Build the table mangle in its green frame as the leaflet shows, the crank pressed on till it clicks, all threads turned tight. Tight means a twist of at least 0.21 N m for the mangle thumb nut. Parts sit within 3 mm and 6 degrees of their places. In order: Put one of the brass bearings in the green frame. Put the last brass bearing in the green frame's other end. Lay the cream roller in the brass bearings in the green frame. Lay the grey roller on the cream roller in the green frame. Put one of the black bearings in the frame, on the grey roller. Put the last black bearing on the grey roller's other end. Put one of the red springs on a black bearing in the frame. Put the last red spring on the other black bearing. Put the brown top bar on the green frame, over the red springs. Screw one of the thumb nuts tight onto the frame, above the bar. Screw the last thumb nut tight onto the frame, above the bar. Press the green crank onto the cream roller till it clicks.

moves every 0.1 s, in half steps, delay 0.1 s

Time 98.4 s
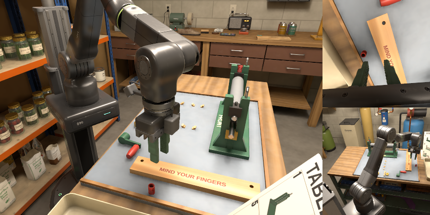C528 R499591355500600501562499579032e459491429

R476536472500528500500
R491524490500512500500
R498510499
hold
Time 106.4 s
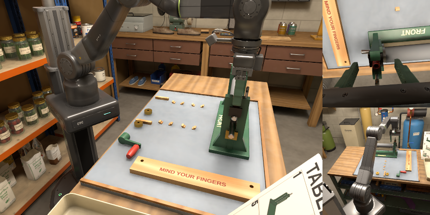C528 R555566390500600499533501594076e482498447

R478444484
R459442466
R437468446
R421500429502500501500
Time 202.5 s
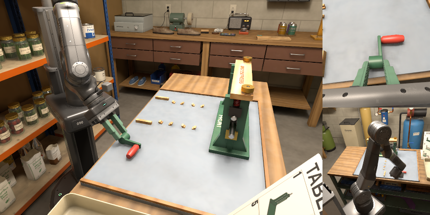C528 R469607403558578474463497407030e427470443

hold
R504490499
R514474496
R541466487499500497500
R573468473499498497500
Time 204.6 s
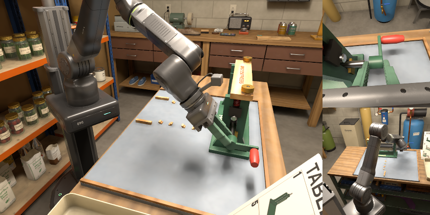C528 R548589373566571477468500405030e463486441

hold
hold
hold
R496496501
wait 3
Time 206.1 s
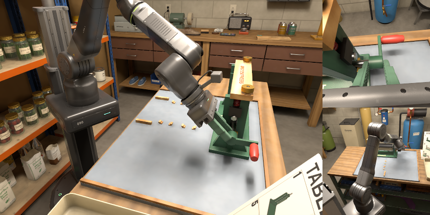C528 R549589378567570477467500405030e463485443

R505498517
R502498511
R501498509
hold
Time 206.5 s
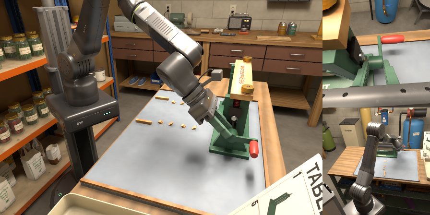C528 R550589380567570476467500405030e464484445

hold
R498498499
R498498495
R498498495
hold
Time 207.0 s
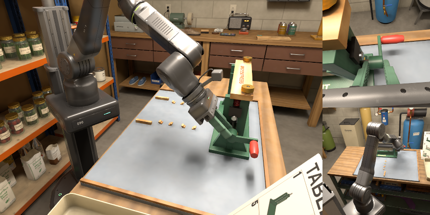C528 R550589380567570477468500405030e464484445

hold
R499498497500500500510
R499498497500500500505
hold
hold
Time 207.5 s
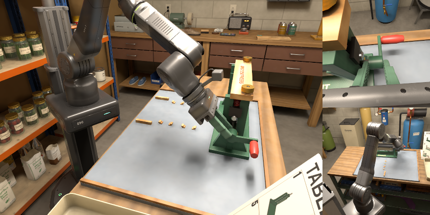C528 R550589380567570477467500405038e464484445

R497500501
R499500504
R491492507
R479476512
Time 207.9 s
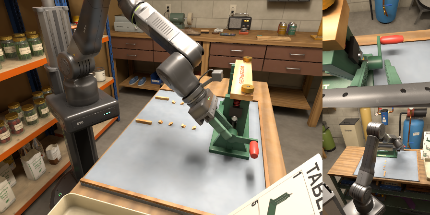C528 R550589380567570477467500405035e464484445

R465466498
R457464472
R475470446502500501500
R511478432501500503500
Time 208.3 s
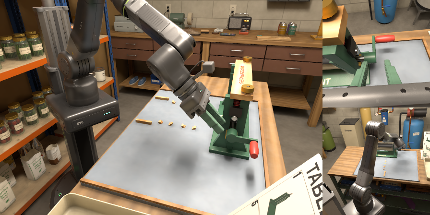C528 R543582377567570477467500405035e458480446

R546486429502500505500
R567486432502500505500
R572494441501500504500
R572508447501500504500
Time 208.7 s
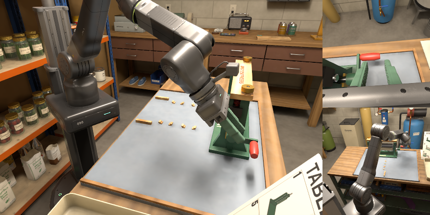C528 R554580361565573478468501405035e464488438

R557528459
R531552479
R508564496499500504500
R494562504502500511500
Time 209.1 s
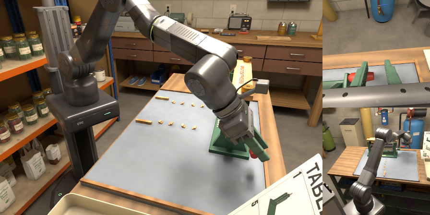C528 R564590354562575479468500405035e475502431

R483558507505500515500
R471554511505500515500
R461544514505500517500
R453532517505500517500
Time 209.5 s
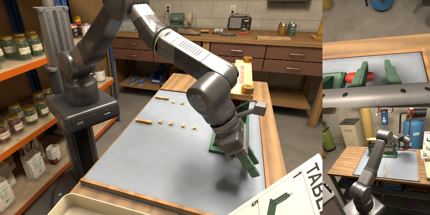C528 R560601356554582482468500405035e477505429

R459520515505500515500
R468510512503500510500
R476504508502500505500
R480502508502500505500
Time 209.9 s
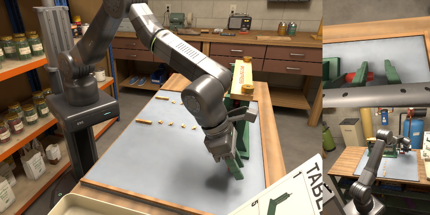C528 R552605358546587484468500405035e476504430

R485500505
hold
R495498502
hold
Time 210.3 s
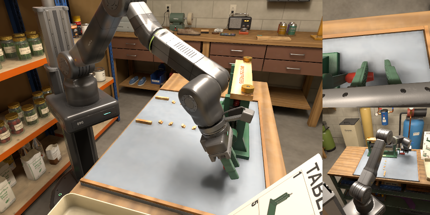C528 R551606359545588485468500405035e475503430

hold
R497496501500500500540
R500484500
R503466499
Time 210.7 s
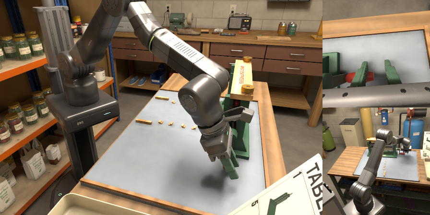C528 R550605359545588485467500405035e475503430

R494438500501500504500
R480418502503500510500
R475404498507500517500
R476400491510500527500
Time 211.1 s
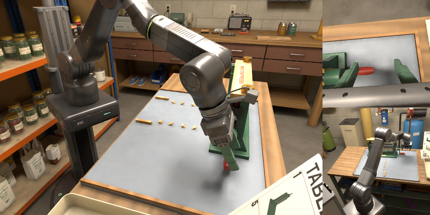C528 R548588359538591487467500405075e472497433

R478400490511500529500
R480408491510500527500
R483430494507500522500
R489456496505500515500
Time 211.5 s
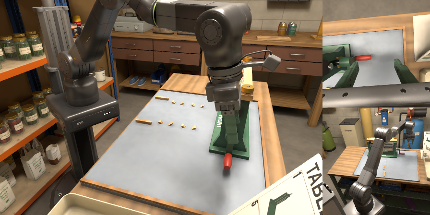C528 R544570356522597493467500405075e472499432

R494480500
R496492501
hold
hold
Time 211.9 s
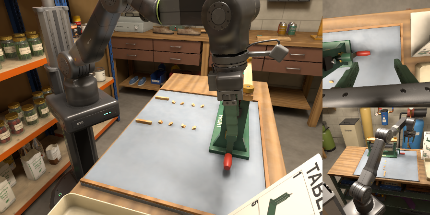C528 R543566356517598494467500405075e474501431

hold
hold
hold
hold
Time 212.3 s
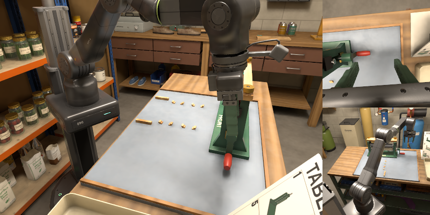C528 R543567356517598494467500405075e474501431

hold
hold
hold
hold
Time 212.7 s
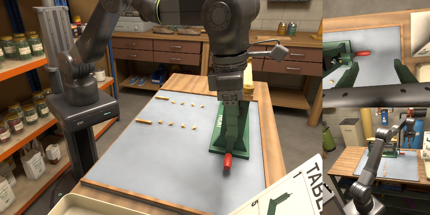C528 R543567356517598494467500405075e474501431

done
